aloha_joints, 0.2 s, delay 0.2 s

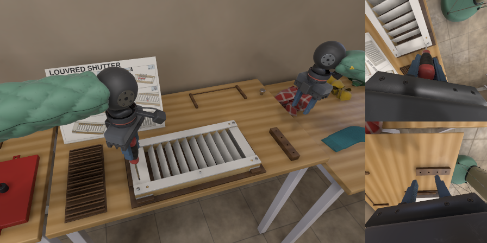R joints 107 74 -99 116 -78 91 121, 643 -428 167, -2 10 -99, -98 -20 0, 44. L joints 140 52 -125 131 115 -77 124, 552 208 244, 3 -1 -100, -83 55 -3, 29. Torso joints 597. Base. Camera 139 193 736, 68 -21 -70, -29 -96 1
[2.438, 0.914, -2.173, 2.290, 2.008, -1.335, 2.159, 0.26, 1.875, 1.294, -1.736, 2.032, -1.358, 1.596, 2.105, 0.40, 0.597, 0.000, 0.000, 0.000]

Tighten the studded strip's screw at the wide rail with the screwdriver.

[2.406, 0.930, -2.166, 2.300, 1.989, -1.352, 2.190, 0.00, 1.875, 1.337, -1.743, 2.022, -1.456, 1.649, 2.026, 0.40, 0.598, 0.000, 0.000, 0.000]
